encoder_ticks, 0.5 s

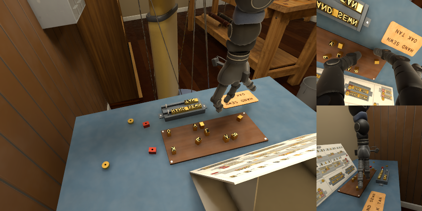R joints 0 99 -46 117 -45 -10 54, 366 -664 83, -1 1 -100, 57 82 1, 84, tips 0 -34 179, 15 20 178, -15 125 156. Torso joints 885. Base. Camera 353 -1179 528, -34 65 -68, 92 38 -10
2046,3172,1528,3382,1541,1930,2661,84,0,-34,179,15,20,178,-15,125,156,885,0,0,2048

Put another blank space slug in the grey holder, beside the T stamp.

2084,3075,1595,3303,1422,1914,2839,84,0,-34,178,15,21,177,-15,127,155,885,0,0,2048
